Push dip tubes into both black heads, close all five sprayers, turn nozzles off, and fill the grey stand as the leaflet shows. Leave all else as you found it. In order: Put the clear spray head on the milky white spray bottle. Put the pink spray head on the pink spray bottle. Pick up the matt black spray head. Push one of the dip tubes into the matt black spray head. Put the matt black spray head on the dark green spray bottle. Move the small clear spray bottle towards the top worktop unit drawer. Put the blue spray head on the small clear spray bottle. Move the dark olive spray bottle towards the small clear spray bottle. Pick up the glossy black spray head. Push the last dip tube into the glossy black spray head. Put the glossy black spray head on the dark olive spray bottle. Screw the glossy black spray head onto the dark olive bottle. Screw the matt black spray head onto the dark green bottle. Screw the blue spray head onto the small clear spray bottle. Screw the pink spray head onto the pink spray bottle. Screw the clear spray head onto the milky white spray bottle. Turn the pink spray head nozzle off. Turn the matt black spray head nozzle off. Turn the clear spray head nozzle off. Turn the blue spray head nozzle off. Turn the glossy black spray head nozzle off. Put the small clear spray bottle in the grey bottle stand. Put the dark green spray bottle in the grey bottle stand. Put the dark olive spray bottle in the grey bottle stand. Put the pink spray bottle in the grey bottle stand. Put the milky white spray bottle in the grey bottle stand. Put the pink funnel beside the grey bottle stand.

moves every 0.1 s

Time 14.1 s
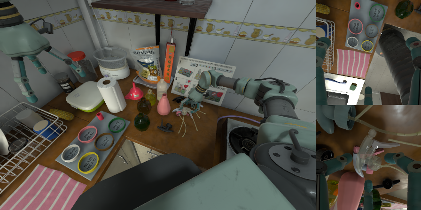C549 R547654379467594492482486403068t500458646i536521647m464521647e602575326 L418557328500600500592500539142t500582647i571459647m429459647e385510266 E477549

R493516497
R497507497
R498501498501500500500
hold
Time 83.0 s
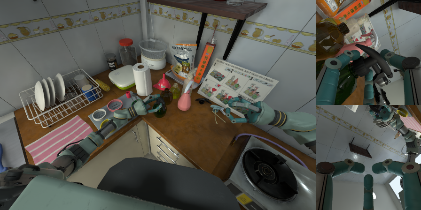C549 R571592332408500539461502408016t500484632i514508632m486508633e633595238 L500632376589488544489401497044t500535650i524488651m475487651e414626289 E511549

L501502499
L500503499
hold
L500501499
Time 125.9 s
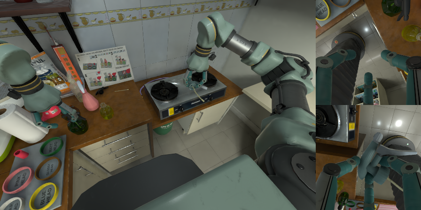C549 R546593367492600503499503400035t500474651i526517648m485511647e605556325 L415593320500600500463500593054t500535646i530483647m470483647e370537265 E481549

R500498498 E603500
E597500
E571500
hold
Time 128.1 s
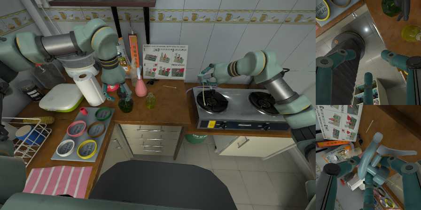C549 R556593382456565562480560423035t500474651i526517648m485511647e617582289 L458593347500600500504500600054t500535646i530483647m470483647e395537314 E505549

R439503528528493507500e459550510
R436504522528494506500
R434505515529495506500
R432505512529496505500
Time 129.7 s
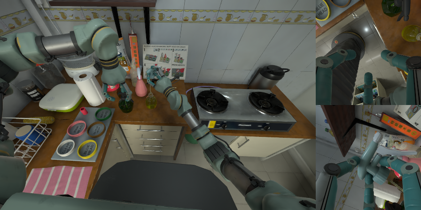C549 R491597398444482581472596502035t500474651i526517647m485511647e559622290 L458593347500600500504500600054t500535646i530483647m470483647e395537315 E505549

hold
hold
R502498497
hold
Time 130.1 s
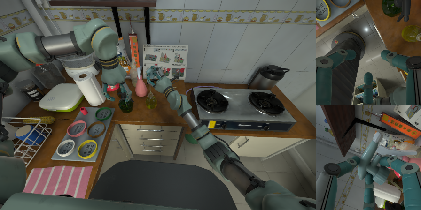C549 R491597397444483581472596501035t500474651i526517647m485511647e559622290 L458593347501600500504500600054t500535646i530483647m470483647e395537314 E505549

hold
hold
hold
hold
R500504499501500501500
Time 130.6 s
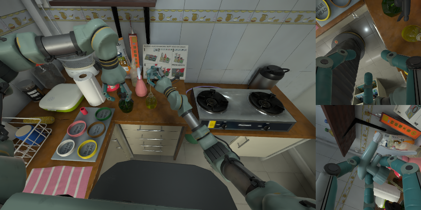C549 R491597397444483581472596501035t500474651i526517647m485511647e559622289 L458593347501600500504500600054t500535646i530483647m470483647e395537315 E505549

R501510500
R501515501501500501500
R501516500501500500500
R501519500501500499500
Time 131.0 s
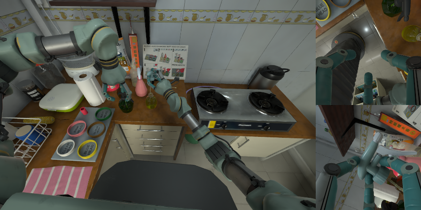C549 R491602398444481581471596502035t500474651i526517647m485511647e561621290 L458593347501600500504500600054t500535646i530483647m470483647e395537314 E505549

R500523499501500497500
R497526498502500495500
R494529496503499492500
R492530494504499489500
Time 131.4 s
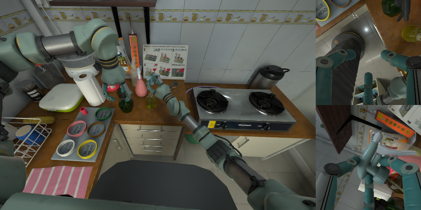C549 R491610398443482580475597504035t500474651i526517647m485511647e562620291 L458593347501600500504500600054t500535646i530483647m470483647e395537314 E505549

R491531492505498487500
R491530492504498486500
R492528492503499486500
R495519494502499490500
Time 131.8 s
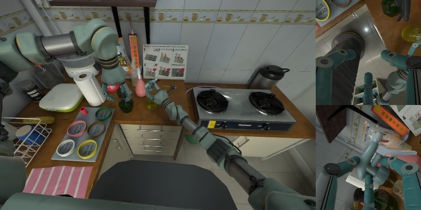C549 R487622396439488578492599509035t500474651i526517647m485511647e563620292 L458593347501600500504500600054t500535646i530483647m470483647e395537314 E505549

hold
hold
R501499498
R501499498
hold
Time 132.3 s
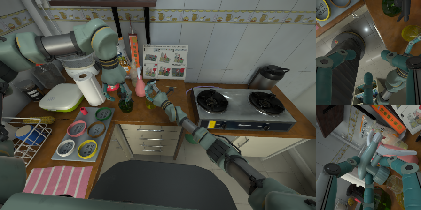C549 R486625395438490578496599510035t500474651i526517647m485511647e563620292 L458593347501600500504500600054t500535646i530483647m470483647e395537314 E505549

R500501499
R498505499499501499500
R498507500499502499500
R499507499
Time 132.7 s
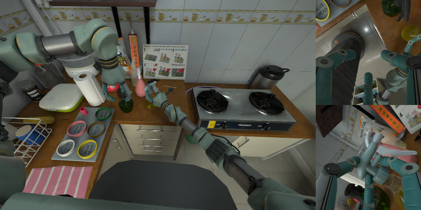C549 R486627396439491579497600509035t500474651i526517647m485511647e561620291 L458593347501600500504500600054t500535646i530483647m470483647e395537314 E505549

R500504498
R503501496
R504499495
R506498495
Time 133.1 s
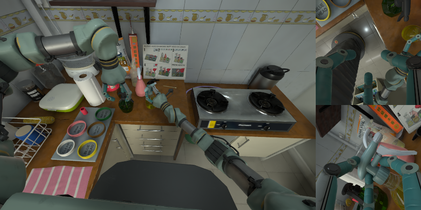C549 R486628395439492579497600509035t500474651i526517647m485511647e561621291 L458593347501600500504500600054t500535646i530483647m470483647e395537314 E505549

R505498495
R505498495
hold
R503499497
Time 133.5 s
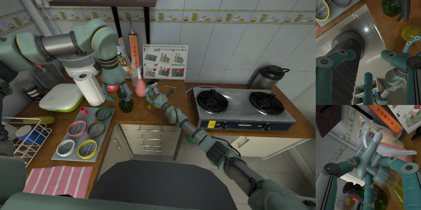C549 R487628394439492579497600509035t500474651i526517648m485511647e562621290 L458593347501600500504500600054t500535646i530483647m470483647e395537314 E505549

hold
R502500498
R502500498500500501500
R502500497502500502500
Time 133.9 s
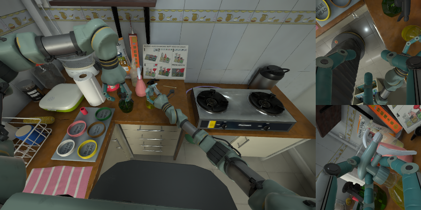C549 R488629394439491579497600509035t500474651i526517648m485511647e563621290 L458593347501600500504500600054t500535646i530483647m470483647e395537314 E505549

R503500497504500505500
R503500496506500508500
R503500496507500510500
R503501496508500510500
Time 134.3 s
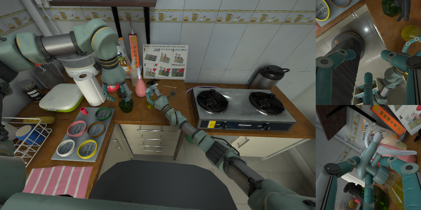C549 R488629394440484579491599513035t500474651i526517648m485511647e561621290 L458593347501600500504500600054t500535646i530483647m470483647e395537315 E505549

R503501497508500509500
R502502497507500508500
R502502497505500506500
R501500497503500504500
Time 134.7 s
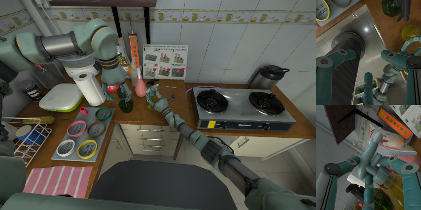C549 R489630393443471577481596522035t500474651i526517648m485511647e556620292 L458593347501600500504500600054t500535646i530483647m470483647e395537314 E505549

R502499497
hold
hold
hold
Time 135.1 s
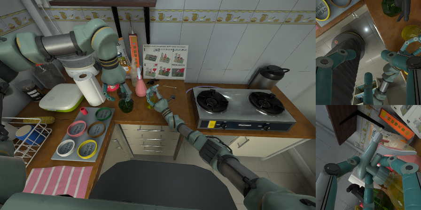C549 R489630393443468576478595524035t500474651i526517648m485511647e555620292 L458593347501600500504500600054t500535646i530483647m470483647e395537314 E505549

hold
R500500499
R500502499
R499503499
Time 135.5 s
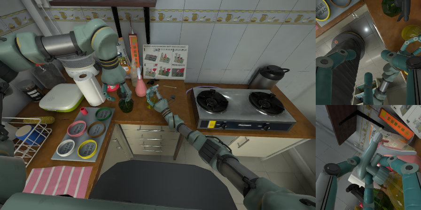C549 R489630393443468576479595523035t500474651i526517648m485511647e554620292 L458593347501600500504500600054t500535646i530483647m470483647e395537315 E505549

R500503499
hold
hold
hold
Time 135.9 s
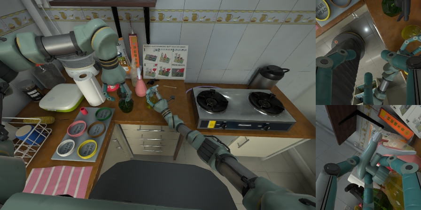C549 R488631394443468576478595524035t500473651i526517647m485510647e553619293 L458593347501600500504500600054t500535646i530483647m470483647e395537315 E505549

hold
R500501498500500500500t500503499i499499499m502499499
R500502497t500501500i500501500m500501500
R500503497t500499500i501501500m499501500
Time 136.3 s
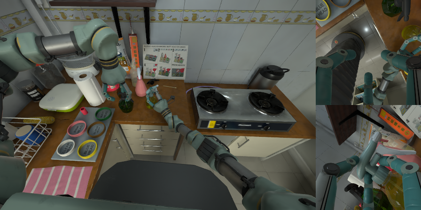C549 R488632394443468576478595524035t500471651i526516647m485509647e552619293 L458593347501600500504500600054t500535646i530483647m470483647e395537315 E505549

R500503497t500498499i502502500m497502500
R500504497t500497499i504503500m496504500
R500503497t500493497i507504499m490508500
R500504497t500489495i512506499m481515500
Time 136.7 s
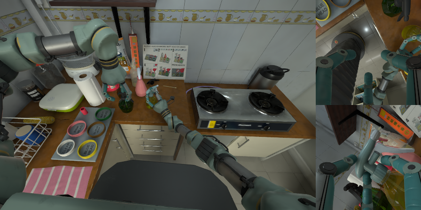C549 R488633393443468576478595524045t500466650i530519647m481509646e551619293 L458593347501600500504500600054t500535646i530483647m470483647e395537315 E505549

R501502497t500484495i516508500m474519499
R501500497t500491498i511505500m484510500
R501500497t500498500i504502500m494503500
R500500497t500503501i498498500m501498501
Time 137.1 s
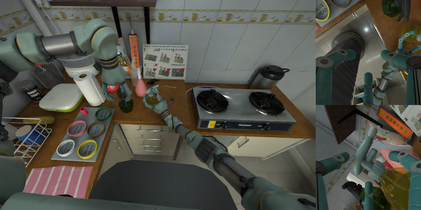C549 R488634393443468576478595524080t500453646i544525647m460524646e551619293 L458593347501600500504500600054t500535646i530483647m470483647e396537314 E505549

R500500497i495497500
Ri495497500m501499500
hold
hold
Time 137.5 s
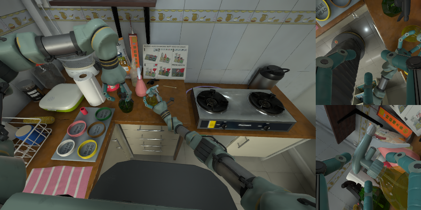C549 R488635393443468576479595524073t500456647i539522647m462522647e550619293 L458593347501600500504500600054t500535646i530483647m470483647e396537315 E505549

hold
hold
hold
R502497497
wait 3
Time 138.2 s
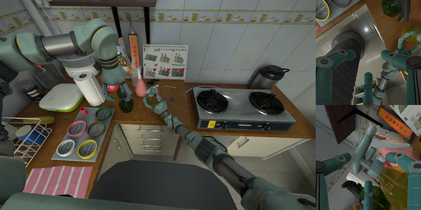C549 R488635393443468576478595524073t500456647i538522647m462522647e550619293 L458593347501600500504500600054t500535646i530483647m470483647e395537315 E505549

R509501489
R516505479
R523507472
R527503470
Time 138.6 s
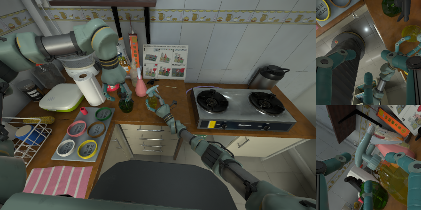C549 R492637388443468576479595523073t500456647i538522647m462522647e557623288 L458593347501600500504500600054t500535646i530483647m470483647e396537314 E505549

R536492471498499499500
R545480472497499497500
R552468474495498496500
R554462474495498496500
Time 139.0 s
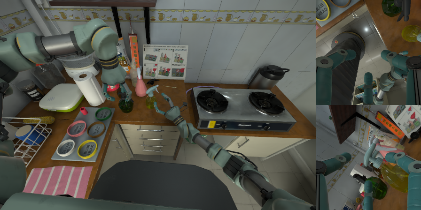C549 R508631378442474577482596519073t500456647i538522647m462522647e577627278 L458593347501600500504500600054t500535646i530483647m470483647e395537315 E505549

R555459474495498495500
R554458475495498495500
R554458475495498495500
R554458476494498495500
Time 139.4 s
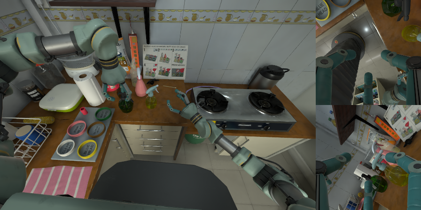C549 R526618370439483577487598512073t500456647i538522647m462522647e599622268 L458593347501600500504500600054t500535646i530483647m470483647e395537315 E505549

R555458476494498495500
R555458476495498495500
R554458476495498495500
R554459476495498496500
